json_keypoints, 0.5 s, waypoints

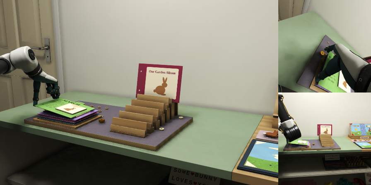R 343 -333 83, 2 -1 -100, 96 -27 3, 96, tips 15 -12 123, 24 106 124, 7 107 125, -10 40 66, -22 39 60. Base. Camera -805 -976 400, 95 20 -23, 20 -98 -1
{"arm": {"points": [339.7, -332.3, 202.7, 286.8, -317.4, 81.3, 398.4, -348.8, 84.2], "thumb": [14.7, -12.5, 122.9], "index": [24.0, 106.3, 124.1], "middle": [6.7, 106.5, 125.2], "ring": [-10.2, 40.4, 65.8], "little": [-21.7, 39.2, 59.6]}, "base": [0.0, 0.0, 0.000]}

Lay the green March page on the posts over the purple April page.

{"arm": {"points": [334.3, -344.6, 199.4, 281.4, -329.8, 78.0, 393.1, -361.1, 81.0], "index": [23.9, 106.3, 124.2], "middle": [5.8, 106.6, 125.2], "ring": [-10.3, 40.8, 65.5], "little": [-21.2, 38.6, 58.8]}}
